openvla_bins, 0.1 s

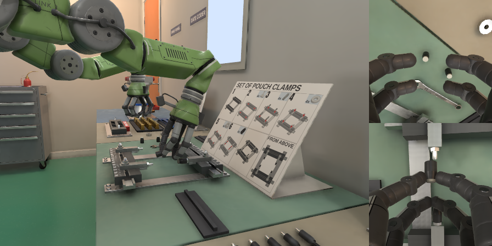R -40 82 673, -37 93 0, -32 -13 94, 8, tips 19 -11 146, 18 13 146, -18 7 146, -18 -5 146. L -197 -24 1058, -1 98 18, 55 -14 82, 32, tips 18 24 131, 18 -24 130, -18 -24 130, -18 24 130. Base. Camera 273, 1 -98 -18

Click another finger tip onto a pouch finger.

127 132 132 125 126 143 0 128 128 128 128 128 128 128 128 128 128 128 128 128 128 128 128 128 128 65 128 128 128 128 128 128 128 128 128 128 128 128 128 128 128
